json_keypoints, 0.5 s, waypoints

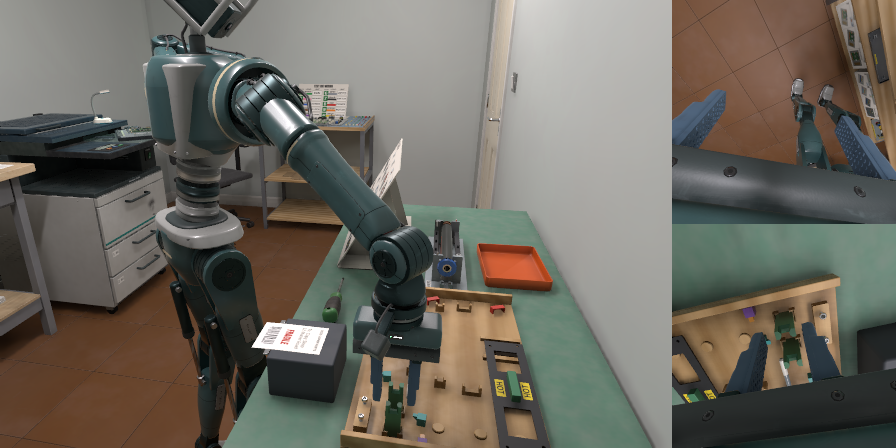R -63 -767 87, 0 1 -100, -64 77 0, 36. L 367 327 270, 0 0 -100, 0 -100 0, 110. Base. Camera -447 -1125 532, 58 73 -35, 78 -62 -1
{"right": {"points": [-63.5, -767.9, 207.4, -45.1, -788.5, 87.3, -80.9, -745.5, 87.5]}, "left": {"points": [366.7, 327.6, 390.4, 367.1, 262.4, 270.6, 367.0, 392.4, 270.3]}, "base": [0.0, 0.0, 0.000]}

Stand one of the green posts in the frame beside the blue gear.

{"right": {"points": [-63.6, -767.3, 171.8, -45.9, -788.7, 51.7, -81.7, -745.7, 51.8]}, "left": {"points": [367.0, 327.8, 390.4, 367.3, 262.6, 270.5, 367.2, 392.6, 270.3]}, "base": [0.1, 0.1, 0.000]}
